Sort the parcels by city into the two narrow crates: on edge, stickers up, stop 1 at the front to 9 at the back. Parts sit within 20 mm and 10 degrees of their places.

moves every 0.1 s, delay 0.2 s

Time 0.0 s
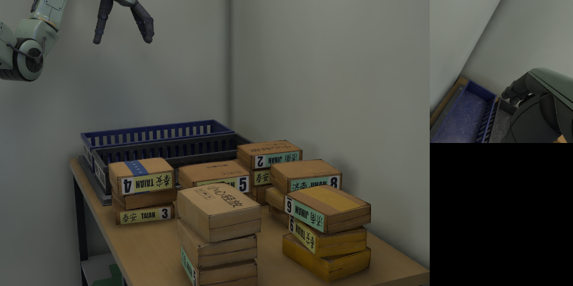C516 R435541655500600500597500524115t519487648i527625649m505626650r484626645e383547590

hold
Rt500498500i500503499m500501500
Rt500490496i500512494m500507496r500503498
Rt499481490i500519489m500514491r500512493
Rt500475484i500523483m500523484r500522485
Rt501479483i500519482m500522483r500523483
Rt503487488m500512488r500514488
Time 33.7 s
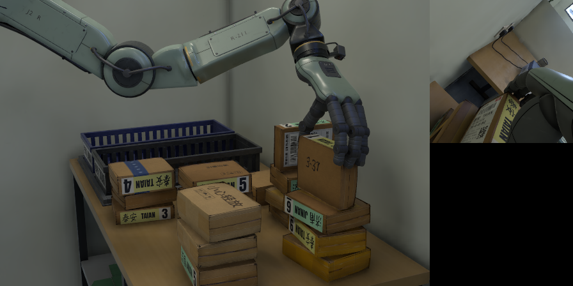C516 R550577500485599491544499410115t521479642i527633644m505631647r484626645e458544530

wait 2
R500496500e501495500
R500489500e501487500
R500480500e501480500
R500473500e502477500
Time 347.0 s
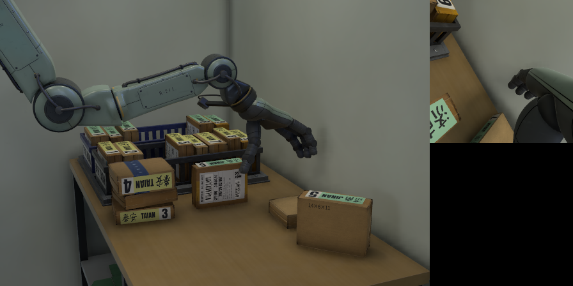C516 R539612564516594470588500548115t519465635i527647634m505647635r484648631e422562541

R516517488498510498500
R508509494498505499500
hold
Rm500502499
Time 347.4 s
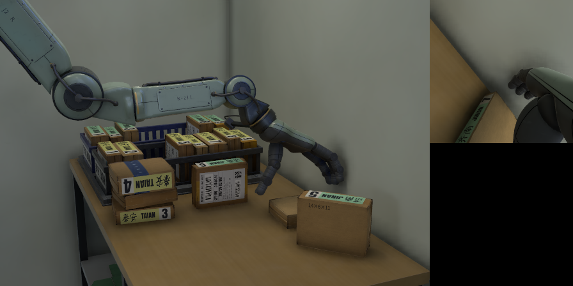C516 R546620558512593465595500532115t519465635i527647634m505645636r484648631e429557543

hold
R501500501m500503498
R501503500m500504498
R502508498500500500500
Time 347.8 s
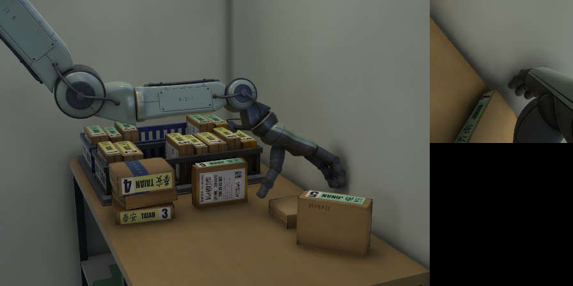C516 R546620558512593465595500532115t519465635i527647634m505645636r484648631e429557543

R503515495m500505498
R504518494
R504515495
R503509497500501500500m501505498
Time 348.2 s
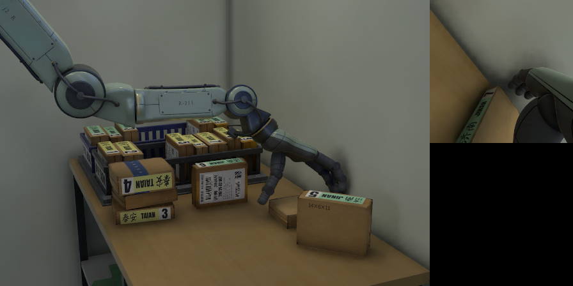C516 R547626556513593465595499532115t519465635i527647634m505645636r484648631e430557543

R503504499
R502502500499500501500
Ri500499501r500499501
Rt500504502i500495503m500498502r500495504
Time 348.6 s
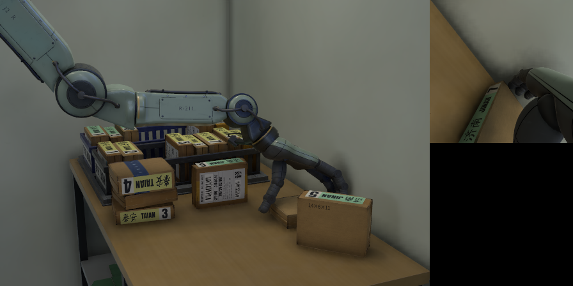C516 R547627555513593465595498531115t519465634i527647634m506646636r484648631e430557542

Rt500506503i500494505m499496504r500494504
Ri500495504r500494504
Rt500502501i500496504m500495504r500495504
Ri500494504m500495504r500496503
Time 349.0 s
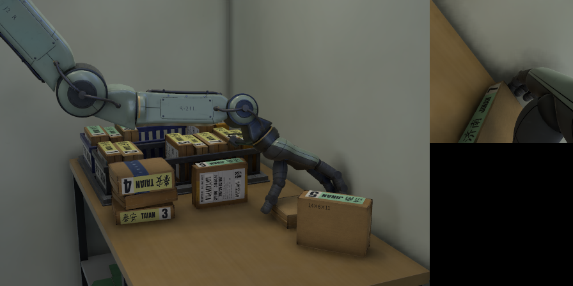C516 R548628555513593464595499531115t519470637i527641639m505642640r484641636e431556542

Ri500494504m500495504r500495503
Rt500494496i500499500m500495503r500495503
Rt500494497m500494504r500496503
Rm500494503r500496503
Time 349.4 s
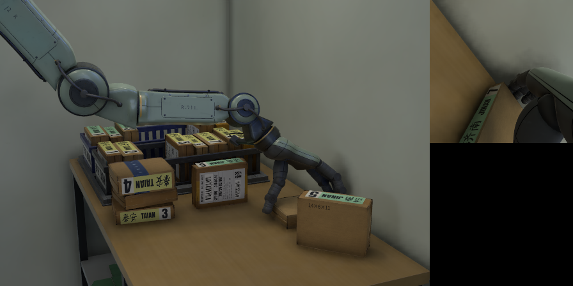C516 R548628555512593464595499531115t519468637i527636642m505636644r484636639e431556543

Rm500495503r500496503
R500500500m500495503r500495503
Rt500502501i500499501m500499500r500498501
Rt500507504i500496502m500498500r500499501
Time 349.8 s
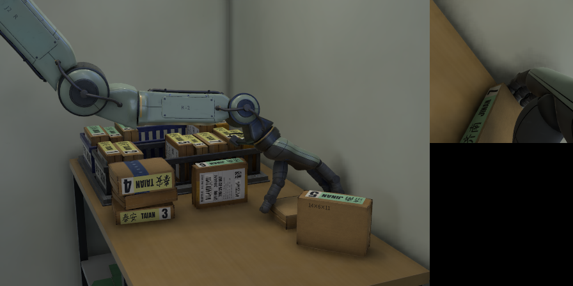C516 R548628555512593464595500531115t519465635i527638641m505629648r484630644e431556543

Rt500512506i500492503m500497500r500499500
Rt500511506i500492503m500496501
Rt500510504i500492504m500492502r500498501
Ri500493504m500490503r500497501
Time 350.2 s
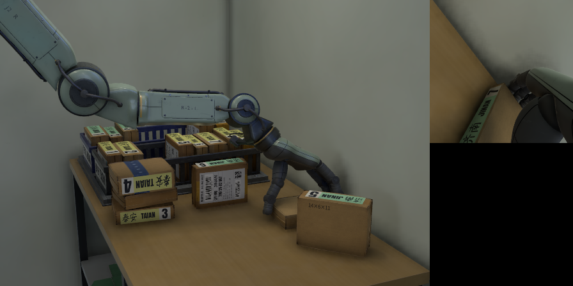C516 R548628555512593464595500531115t520475641i527632644m505629648r484629644e431556543

Rt500508502i500491504m500489503r500496501
Rt498507502r500496501
Rr500498501
Rt497506501
R500496500
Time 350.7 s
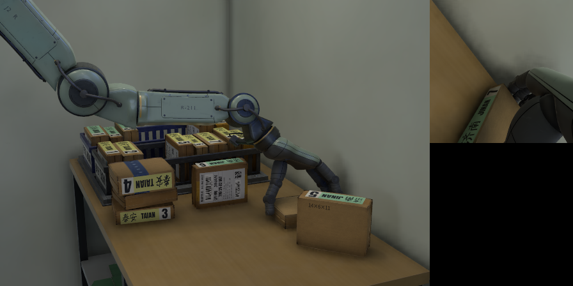C516 R548628555513593464595499532115t520477641i527632645m505627650r484627645e431556543

R500489500r500496501
R501475500
R500462499
R498453496503504501500r500496501
R496450491507508502500
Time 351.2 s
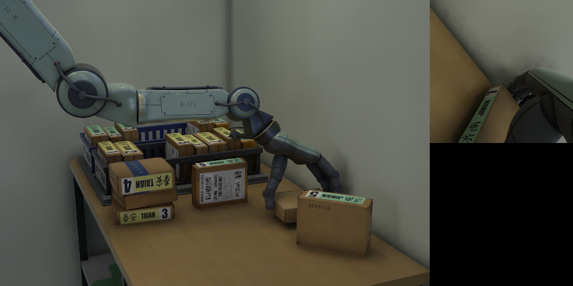C516 R548620555513593464595499532115t520476641i527631645m505626650r484626645e430557542

R494449483512514503500
R491450476518520503500t497506502m501492501r500496501
R489457471521524502500
R487469470521525501500
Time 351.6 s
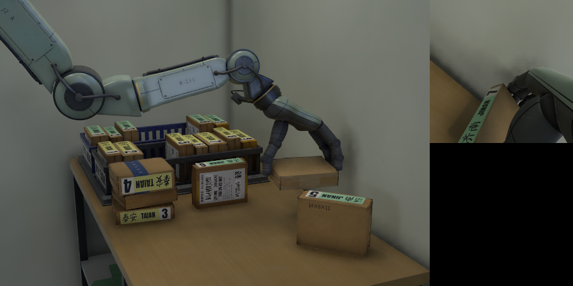C516 R545596549504598481599498511115t520476641i527631645m505626650r484626645e430557538

R486482470521525498500
R486493470521525496500t497506502r500496501
R485500471521525494500
R485501471520525492500
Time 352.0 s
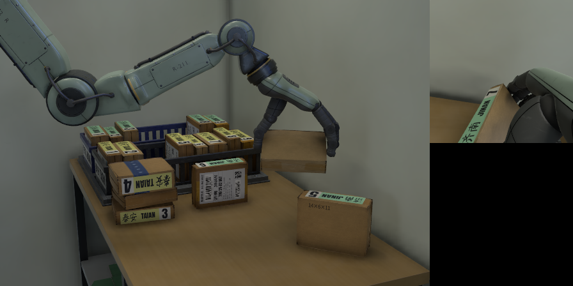C516 R539587537505599513596499473115t520476641i527630645m505626650r484626645e425561531

R484501472519524490500
R483501473518524488500
R482502474516524486500
R483502475515525485500
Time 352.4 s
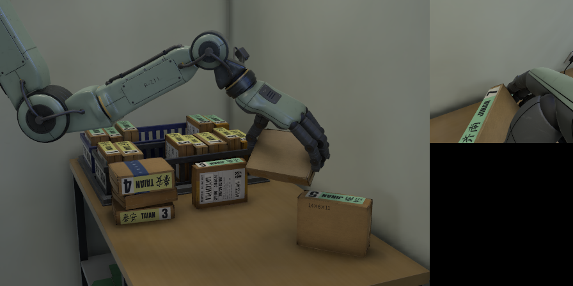C516 R533587525528589536579499439115t519475641i527630645m505626650r484626645e410568526

R484503476513524484500
R484503478511523483500
R485504480509521484500
R488506484507518486500
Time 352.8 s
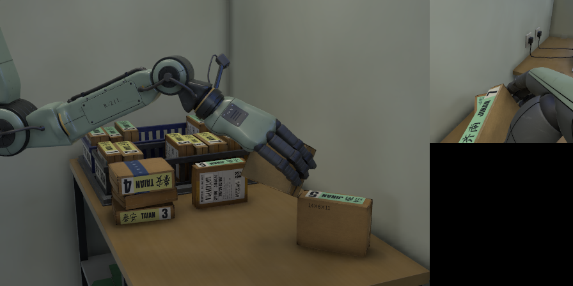C516 R528587516558573538555499417115t519475641i527630645m505626650r484626645e391573527

R490509486505516487500
R491511488504515488500
R493515490503512490500
R494520491502510491500m500492501r500495501
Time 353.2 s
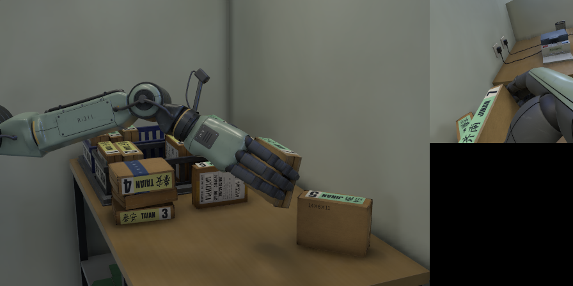C516 R524589508580554526531499405115t519475641i527630645m505626650r484626645e381574529

R494523492502510492500
R495524493502509493500t499506502
R496532494501507494500
R497539496500505496500
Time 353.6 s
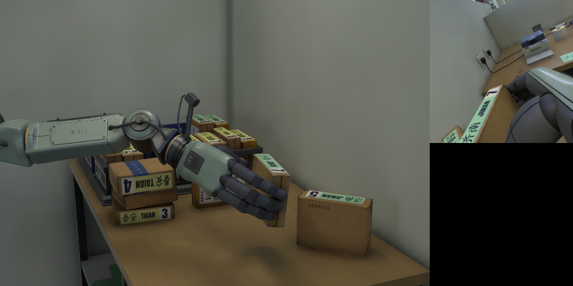C516 R522598503590542514515500401115t519475641i527630645m505626650r484626645e378575529

R499533498
R500521499
R499509500
R499502500
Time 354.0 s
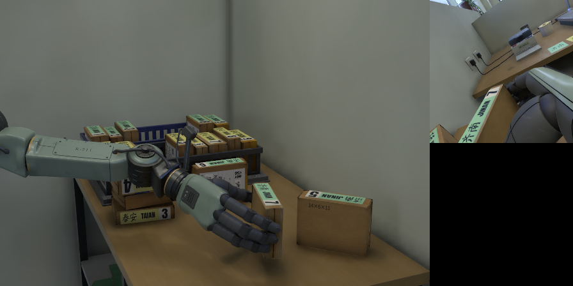C516 R521612502592538509510499400115t520475641i527630645m505626650r484626645e381575529

hold
hold
hold
hold
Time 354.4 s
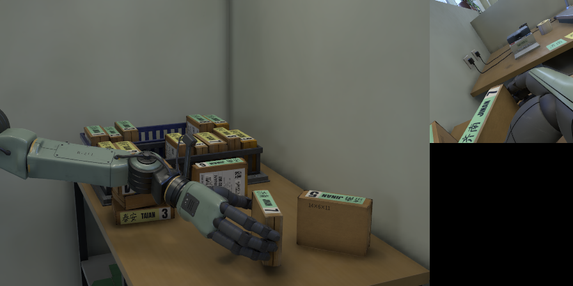C516 R521614501592538509510500400115t520475641i527630645m505626650r484626645e381575529

R500502500
R500504500
R499507499499501499500
R499509499
R500508500499501500500
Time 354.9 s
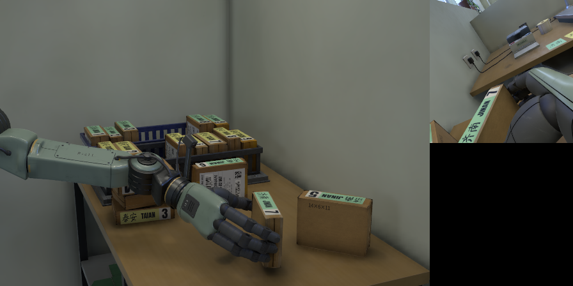C516 R521615501592538508509499400115t520475641i527630645m505626650r484626645e381574529

R500505500t497505502i500495502m501494501
Rt499501501i500498501m500498501r500499500
R500501501t500500499i500501500m500501500r500501500
R500500502t500500499
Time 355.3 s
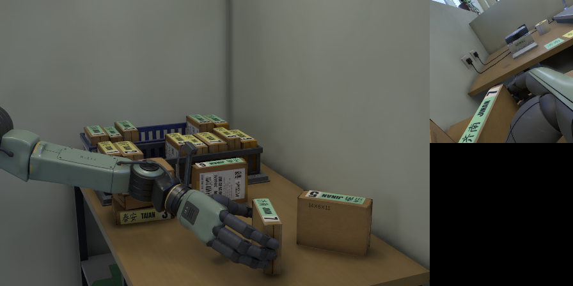C516 R521618501592537507508498400115t519474641i527631645m505626650r484626645e382574529

R500500503t500500499i500500499m500501499r500501500
R499500503t501499499i500499499
R499500502t499497498i500501498m500502498r500502498
R500500501t498494497i500507495m500507495r500504497
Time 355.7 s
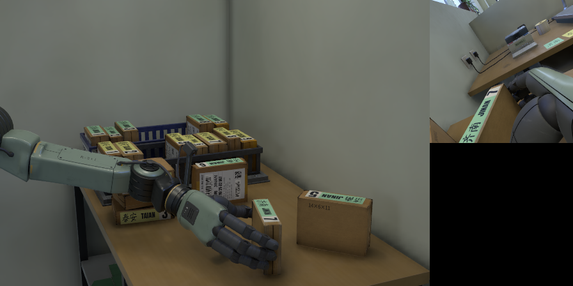C516 R521618502592537507508498400115t521473639i527633644m505629649r484628645e382574529

Rt497490494i500512491m500518487r500519488
Rt499492492i500512491m500511490r500518487
Rt500497497i500507496m500510492r500512491
R500499500t501501501
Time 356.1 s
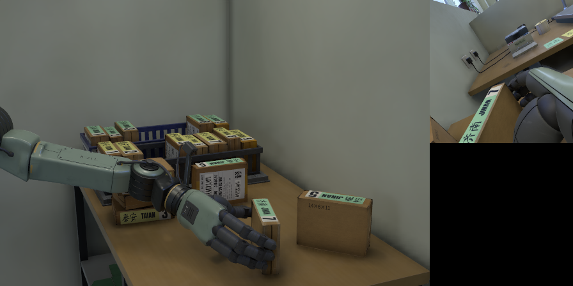C516 R521618502592537507508498400115t519464634i527642637m505641640r484640637e382574529

R500493500
R500485500
R500472500
R500461500t500501501
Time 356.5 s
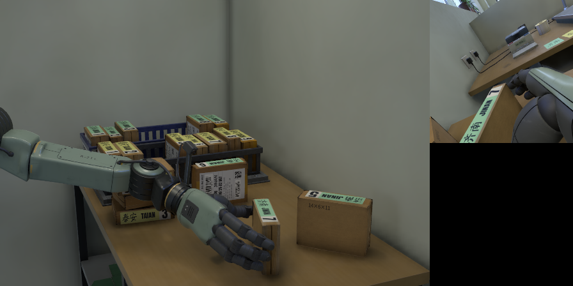C516 R521615502592538507508498400115t520464634i527647635m505647635r484647631e381574529

R501458502499499500500
R504461505499497501500
R511473512500491504500
R518485519499486506500
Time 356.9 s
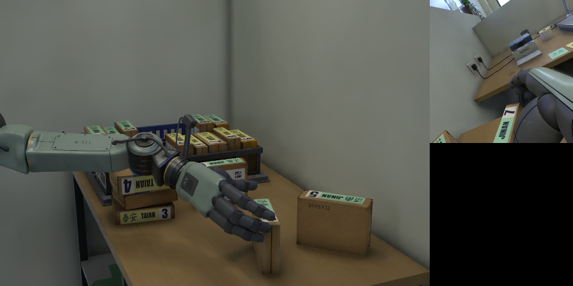C516 R521600503592538508509497400115t520465635i527647635m505647635r484647631e378575529

R520492523498484506500
R517496524498483507500
R515498524497482507500
R514498523497482507500
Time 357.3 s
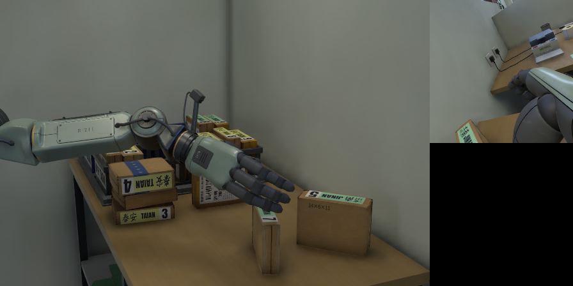C516 R528594513585546525530498405115t520465635i527647635m505647635r484647631e383574529

R511499523497482507500
R508499522496482507500
R506500522495481507500
R504499522494479507500
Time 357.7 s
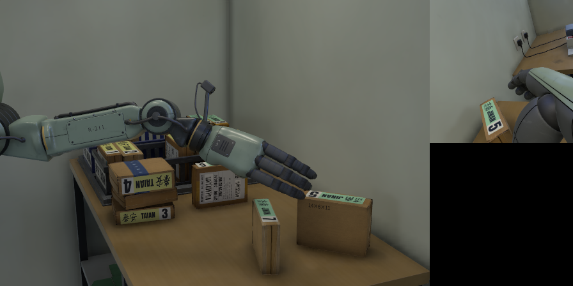C516 R533593525568558546557498418115t520465635i527647635m505647635r484647631e389574528

R502499521493478507500
R500499520493477507500
R496500519491475507500
R493500516490473506500
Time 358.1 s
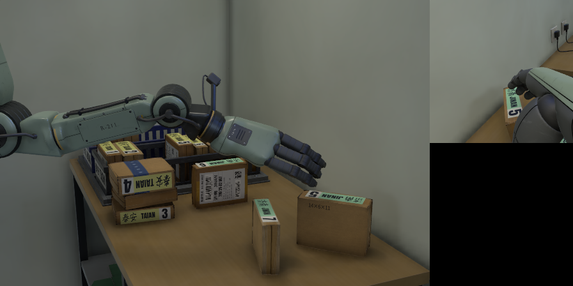C516 R533593536544569558581497442115t520465635i527647635m505647635r484647631e397572527

R491499511489472506500
R489499507488471505500
R487500502487471503500
R486500497487471502500
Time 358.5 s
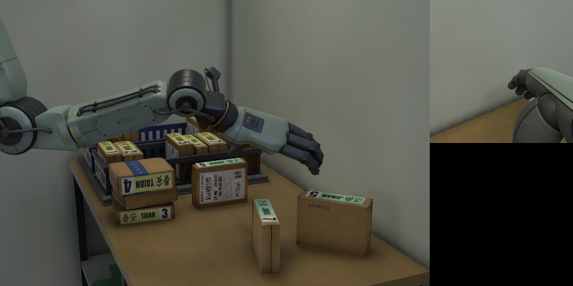C516 R528593541517579558597497476115t520465635i527646635m505647635r484647631e407569524

R486500492487471501500
R487500487487471500500
R489501484488471498500
R490501480488472497500
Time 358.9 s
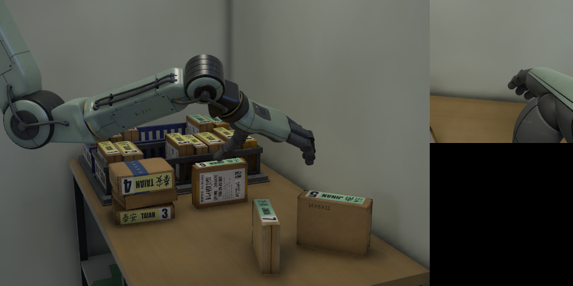C516 R521593538492591541596497526115t520465635i527646635m505647635r484647631e416565520

R492500477488472495500
R494499475489471494500
R496500474490471493500
R498501473491471492500
